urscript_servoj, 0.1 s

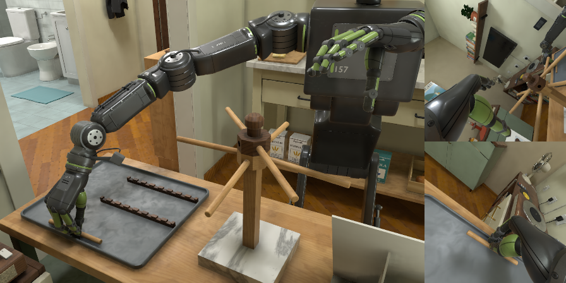R joints 68 55 -86 32 107 -37 -21, 571 -610 851, -3 -1 -100, 98 -19 -2, 0, tips 15 43 124, 24 51 126, 6 52 125, -10 41 61, -21 40 55. L joints -66 146 81 111 50 -28 45, 515 -57 1224, 55 -34 -76, -30 77 -56, 96, tips 15 12 123, 21 -106 124, 4 -106 125, -13 -107 122, -28 -104 102. Torso joints 457. Base. Camera 1123 -86 1430, -84 -27 -46, -29 96 -3
servoj([1.1796, 0.9658, -1.4991, 0.5671, 1.8731, -0.6451, -0.3626]) # right
rq_move(255) # right
set_thumb([0.015, 0.043, 0.124]) # right
set_index([0.024, 0.051, 0.126]) # right
set_middle([0.006, 0.052, 0.125]) # right
set_ring([-0.010, 0.041, 0.061]) # right
set_little([-0.021, 0.040, 0.055]) # right
servoj([-1.1491, 2.5544, 1.4210, 1.9350, 0.8734, -0.4953, 0.7799]) # left
rq_move(0) # left
set_thumb([0.015, 0.012, 0.123]) # left
set_index([0.021, -0.106, 0.124]) # left
set_middle([0.004, -0.106, 0.125]) # left
set_ring([-0.013, -0.107, 0.122]) # left
set_little([-0.028, -0.104, 0.102]) # left
set_torso([0.457])
set_base([0.000, 0.000, 0.0000])

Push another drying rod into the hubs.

servoj([1.1776, 0.9675, -1.4987, 0.5697, 1.8734, -0.6431, -0.3622]) # right
set_thumb([0.016, 0.047, 0.123]) # right
set_index([0.023, 0.049, 0.125]) # right
set_middle([0.006, 0.050, 0.125]) # right
set_ring([-0.010, 0.041, 0.060]) # right
servoj([-1.1484, 2.5546, 1.4207, 1.9347, 0.8745, -0.4953, 0.7795]) # left
